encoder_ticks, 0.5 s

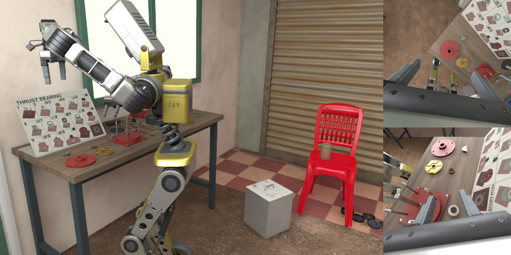R joints 86 85 -102 95 -39 71 -94, 376 -326 135, 2 77 -64, 100 -3 -1, 53. L joints 132 15 -107 73 -50 98 -125, 445 58 395, 0 0 -100, 0 -100 0, 110. Torso joints 403. Base. Camera -274 1267 591, 11 -95 -31, -99 -11 0
3021,3013,892,3131,1601,2850,977,53,3552,2220,835,2882,1477,3166,627,110,403,0,0,2048

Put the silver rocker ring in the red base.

2953,2906,782,2984,1715,2841,741,53,3553,2220,836,2880,1477,3168,626,110,402,0,0,2048
